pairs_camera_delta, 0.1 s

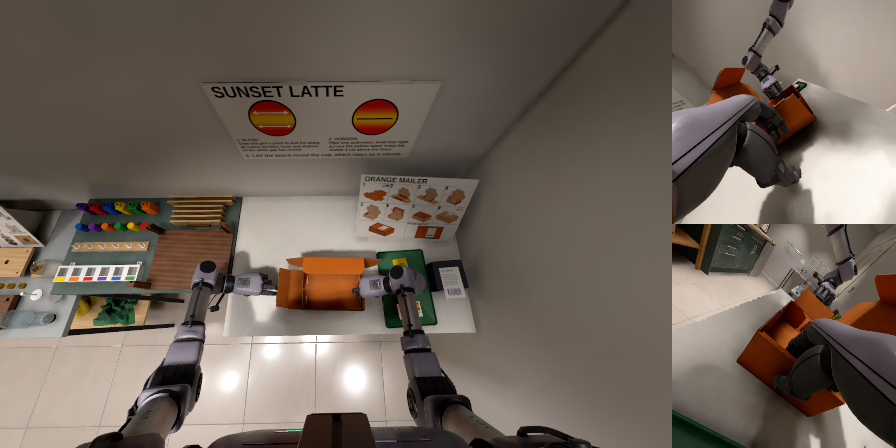R 103 269 901, -21 35 91, -97 1 -22, 6, tips 16 36 124, 21 57 124, 5 57 124, -12 43 55, -28 41 51. L -255 255 878, 41 33 85, -91 14 38, 49, tips 15 -15 124, 24 -81 125, 5 -77 125, -11 -40 67, -27 -37 60. Base. Camera 976, 0 -36 -93

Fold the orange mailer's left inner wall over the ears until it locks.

R: position x=-4 y=+9 z=+7 rotation rx=-1.3 ry=-0.1 rz=+0.1 grip=-6 thumb thumb_x=+0 thumb_y=+10 thumb_z=-3 index index_x=+0 index_y=-3 index_z=-1 middle middle_x=+0 middle_y=-1 middle_z=-1 ring ring_x=+0 ring_y=+0 ring_z=+1 little little_x=+0 little_y=+0 little_z=+0 | L: position x=+42 y=-4 z=-18 rotation rx=+0.0 ry=+3.2 rz=-1.3 grip=-17 thumb thumb_x=+0 thumb_y=-9 thumb_z=+0 index index_x=-1 index_y=+11 index_z=+0 middle middle_x=+0 middle_y=+7 middle_z=+0 ring ring_x=+0 ring_y=+0 ring_z=+0 little little_x=+0 little_y=+0 little_z=+0 | base forward=+0 left=+0 turn_left=+0.0
